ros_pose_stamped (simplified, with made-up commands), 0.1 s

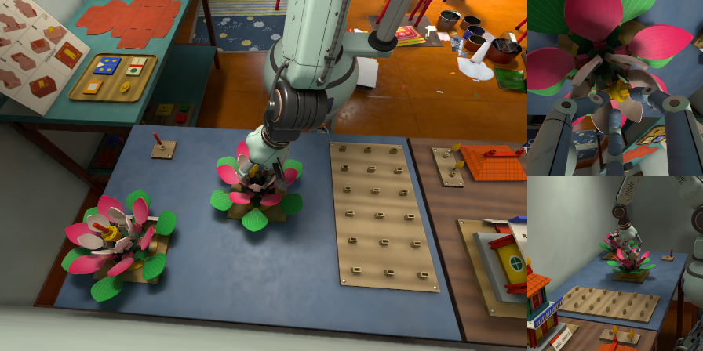R 353 -153 135, -16 -32 -93, -13 -93 34, 27, tips 0 -17 147, 26 16 146, -15 8 146. Base. Camera 687 -99 652, -50 -5 -86, -7 100 -1
pose: {position: {x: 0.3531, y: -0.1526, z: 0.1349}, orientation: {x: 0.981, y: -0.077, z: -0.069, w: 0.167}}
gripper: {position: 0.0273}
thumb: {thumb_x: 0.0000, thumb_y: -0.0173, thumb_z: 0.1466}
index: {index_x: 0.0263, index_y: 0.0156, index_z: 0.1464}
middle: {middle_x: -0.0150, middle_y: 0.0084, middle_z: 0.1465}
base: {forward: 0.0000, left: 0.0000, turn_left: 0.000}

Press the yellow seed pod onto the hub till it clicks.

gripper: {position: 0.0295}
thumb: {thumb_x: 0.0000, thumb_y: -0.0169, thumb_z: 0.1466}
index: {index_x: 0.0294, index_y: 0.0168, index_z: 0.1468}
middle: {middle_x: -0.0152, middle_y: 0.0084, middle_z: 0.1465}
base: {forward: 0.0000, left: -0.0002, turn_left: 0.000}
